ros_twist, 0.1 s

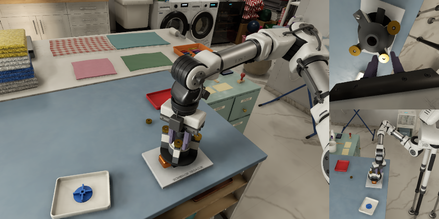R 548 215 142, 0 0 -100, -85 -52 0, 33. Base. Camera 189 476 582, 70 -40 -60, -45 -89 7

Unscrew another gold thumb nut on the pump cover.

twist: {linear: {x: 0.000, y: 0.000, z: 0.000}, angular: {x: 0.00, y: 0.00, z: 0.00}}
gripper: {position: 0.000}
cmd_vel: {linear: {x: 0.000, y: 0.000}, angular: {z: 0.00}}
